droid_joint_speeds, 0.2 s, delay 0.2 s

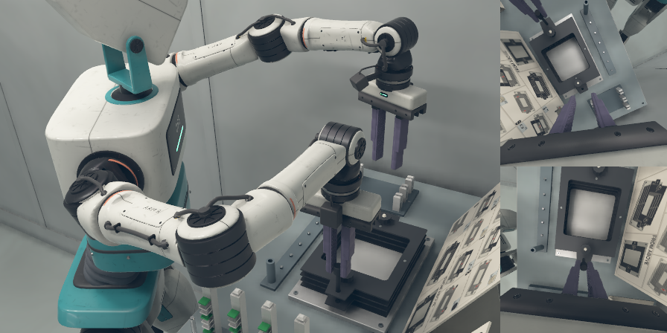R joints 112 46 -104 105 -75 88 -3, 444 -211 104, 0 0 -100, 86 -51 0, 16. L joints 110 -3 -98 40 -70 100 -96, 566 17 189, 0 0 -100, -65 76 0, 39. Torso joints 352. Base. Camera 348 -1000 828, -5 84 -53, 100 2 -6

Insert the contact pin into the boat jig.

[-0.05, 0.01, -0.02, 0.02, -0.05, -0.05, 0.01, 0.93, 0.00, 0.00, 0.00, 0.00, 0.00, 0.00, 0.00, 0.70, 0.000, 0.000, 0.000, 0.00]
